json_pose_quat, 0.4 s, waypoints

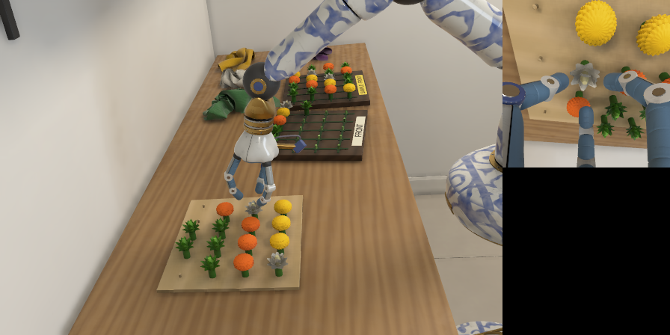R 633 29 76, 17 3 -98, 34 94 9, 42, tips 0 -29 146, 25 15 146, -25 14 147. Base. Camera 469 1045 663, 14 -88 -45, -99 -10 -11
{"arm": {"position": [0.633, 0.029, 0.076], "rotation": [0.083, 0.177, 0.980, 0.031], "gripper": 0.042, "thumb": [0.000, -0.029, 0.146], "index": [0.025, 0.015, 0.146], "middle": [-0.025, 0.014, 0.147]}, "base": [0.000, 0.000, 0.000]}

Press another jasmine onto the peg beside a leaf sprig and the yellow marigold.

{"arm": {"position": [0.633, 0.028, 0.069], "rotation": [0.083, 0.176, 0.980, 0.032], "index": [0.024, 0.015, 0.146]}}
